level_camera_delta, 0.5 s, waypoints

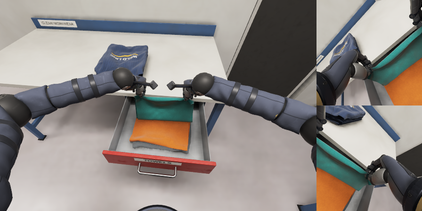R 132 495 481, 0 100 7, 0 -7 100, 0, tips 17 42 123, 21 59 126, 4 55 125, -12 51 122, -28 53 109. L -79 494 503, 1 100 8, -23 8 -97, 0, tips 15 -43 123, 20 -58 125, 4 -56 125, -12 -51 122, -27 -53 110. Base. Head 6 49. Camera 1360, 0 75 66, 100 0 0

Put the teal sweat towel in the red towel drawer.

R487613375506500499500t501520491i499485494m500494497r500500500l500500500 L486613376506500500500t503480491i500515494m501505498r500499500l500500500 B500500500 E500500
